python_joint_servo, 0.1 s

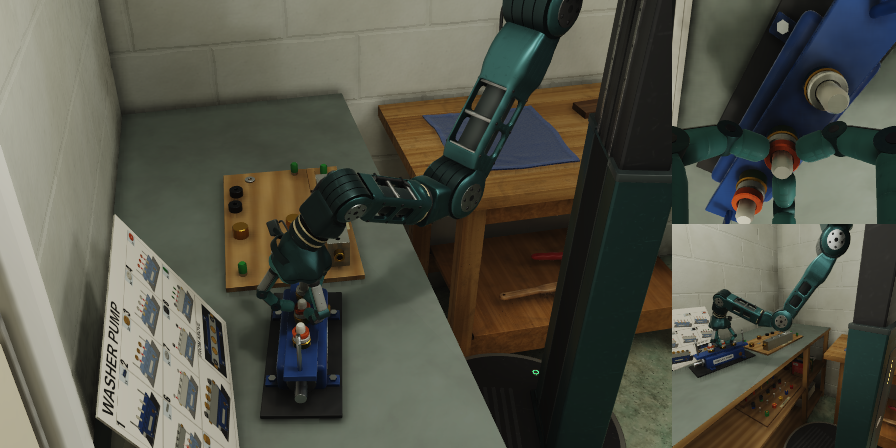R joints -45 28 90 -25 -85 -146, 465 316 93, 1 -1 -100, -100 -9 -1, 24, tips 0 -21 131, 17 10 132, -18 10 132. Torso joints 681. Base. Camera 333 1253 934, 6 -82 -57, -100 -7 -2
arm.servo_j([-0.780, 0.494, 1.564, -0.428, -1.487, -2.549])
arm.gripper.move(0.024)
arm.move_thumb(0.000, -0.021, 0.131)
arm.move_index(0.017, 0.010, 0.132)
arm.move_middle(-0.018, 0.010, 0.132)
torso.move(0.681)
base.move(0.000, 0.000, 0.000)

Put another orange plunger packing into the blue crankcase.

arm.servo_j([-0.778, 0.511, 1.594, -0.426, -1.527, -2.569])
arm.gripper.move(0.022)
arm.move_thumb(0.000, -0.020, 0.131)
arm.move_index(0.016, 0.009, 0.131)
arm.move_middle(-0.017, 0.010, 0.131)
